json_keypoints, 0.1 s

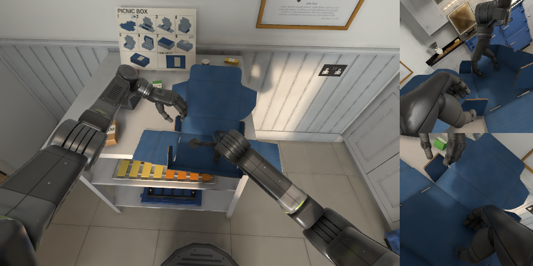R 460 -37 877, 2 8 -100, 100 0 2, 49, tips 15 15 124, 21 79 125, 4 80 125, -12 80 122, -28 82 109. L 560 118 946, -10 -33 -94, 4 94 -34, 34, tips 15 -22 124, 21 -71 125, 4 -71 126, -13 -72 122, -28 -74 109. Base. Head 3 51. Camera 66 4 1474, 63 3 -78, 5 -100 0
{"right": {"points": [458.2, -46.9, 997.0, 425.8, -36.8, 876.8, 495.0, -36.7, 878.0], "thumb": [14.9, 15.1, 123.8], "index": [21.0, 79.2, 125.2], "middle": [3.9, 79.5, 124.8], "ring": [-12.3, 80.1, 121.8], "little": [-27.6, 81.7, 109.1]}, "left": {"points": [572.2, 157.8, 1058.4, 561.0, 143.3, 936.8, 558.6, 92.7, 954.9], "thumb": [14.7, -22.2, 124.5], "index": [21.2, -71.0, 125.1], "middle": [3.9, -71.0, 125.6], "ring": [-12.9, -71.8, 122.0], "little": [-27.8, -74.3, 109.4]}, "base": [0.0, 0.0, 0.000], "head": [0.048, 0.890]}

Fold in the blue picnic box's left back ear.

{"right": {"points": [459.8, -48.0, 987.3, 421.0, -37.8, 868.0, 497.2, -37.6, 867.5], "thumb": [14.9, 13.9, 124.8], "index": [21.0, 78.9, 125.0], "middle": [3.9, 91.8, 127.3], "ring": [-12.3, 80.3, 121.8], "little": [-27.8, 81.8, 109.1]}, "left": {"points": [571.5, 152.8, 1046.3, 560.4, 138.3, 924.8, 558.1, 87.9, 942.8], "thumb": [14.7, -22.5, 124.7], "index": [21.1, -71.3, 125.5], "middle": [4.0, -71.2, 125.6], "ring": [-12.9, -71.8, 122.1], "little": [-27.7, -74.3, 109.4]}, "base": [0.2, -0.1, 0.000]}
